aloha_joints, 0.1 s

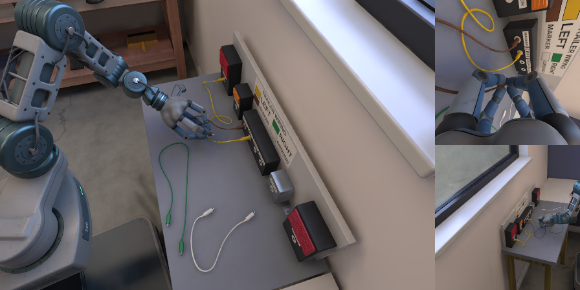R joints -65 26 48 117 58 2 118, 578 154 880, 63 -58 -52, -21 -77 61, 9, tips 0 -18 157, 10 0 153, 0 11 153, -18 0 157. Torso joints 588. Base. Camera 410 -312 1556, 23 49 -84, 91 -41 0
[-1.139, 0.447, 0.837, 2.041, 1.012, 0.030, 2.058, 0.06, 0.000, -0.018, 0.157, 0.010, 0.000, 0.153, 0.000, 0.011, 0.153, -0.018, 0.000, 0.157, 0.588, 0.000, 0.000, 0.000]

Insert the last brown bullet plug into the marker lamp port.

[-1.066, 0.403, 0.790, 2.159, 0.906, -0.327, 1.907, 0.00, 0.000, -0.006, 0.151, 0.000, 0.000, 0.148, 0.000, 0.001, 0.148, 0.000, 0.000, 0.147, 0.588, 0.000, 0.000, 0.000]
